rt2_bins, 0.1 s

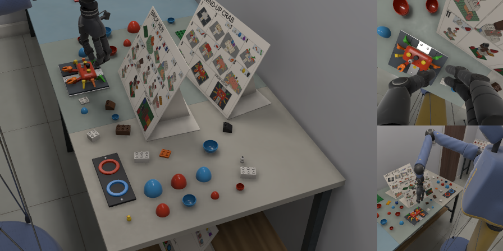R 580 -42 936, 1 2 -100, 1 -100 -2, 21, tips 0 -22 177, 15 21 178, -15 21 179. Base. Camera -354 -1361 1999, 55 51 -66, 68 -73 1

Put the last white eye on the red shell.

0 124 106 131 130 128 107 219 128 128 128 128 128 128 128 128 128 128 128 128
